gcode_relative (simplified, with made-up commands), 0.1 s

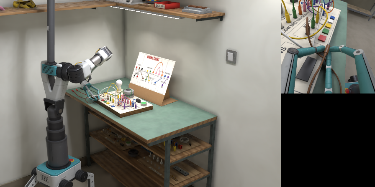R 354 -115 860, -20 -86 -48, -91 34 -23, 8, tips 0 -15 200, 8 6 199, -4 4 199. Base. Camera -1764 -2046 1935, 77 54 -34, 58 -82 0

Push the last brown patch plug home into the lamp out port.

G91 G1 X-0.5 Y-0.1 Z1.6 A0.0 B0.0 C0.0 S0.0
M100 (thumb) 0.0 1.9 -0.2
M100 (index) -2.2 -0.6 -0.9
M100 (middle) 2.3 -1.7 -1.2
